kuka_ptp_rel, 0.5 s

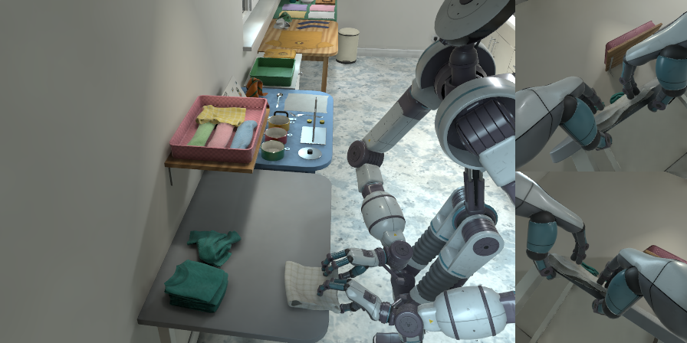R joints 45 14 -115 98 -66 -92 107, 376 186 736, 77 22 -60, 57 17 80, 35, tips 22 31 153, 30 85 155, 6 86 154. L joints -28 20 6 108 -14 27 31, 380 300 744, 76 -21 -61, -59 17 -79, 58, tips 21 -19 153, 30 -96 155, 6 -98 154. Torso joints 537. Base. Camera 456 1285 1892, 13 -82 -56, -99 -15 -1

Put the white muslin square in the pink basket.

R: PTP_REL {A1 -0.39, A2 0.05, A3 -0.10, A4 0.09, A5 -0.39, A6 -0.22, A7 -0.13}
R: GRIP(19.8)
R: SET_thumb({thumb_x 0.3, thumb_y 7.7, thumb_z -1.0})
R: SET_index({index_x 0.0, index_y -4.6, index_z -1.1})
R: SET_middle({middle_x 0.0, middle_y -3.0, middle_z 0.1})
L: PTP_REL {A1 -0.96, A2 -0.10, A3 0.37, A4 0.55, A5 0.12, A6 0.36, A7 -0.11}
L: GRIP(49.3)
L: SET_thumb({thumb_x 0.0, thumb_y -5.0, thumb_z -0.7})
L: SET_index({index_x 0.0, index_y 4.2, index_z -0.3})
L: SET_middle({middle_x 0.1, middle_y 4.3, middle_z 0.0})
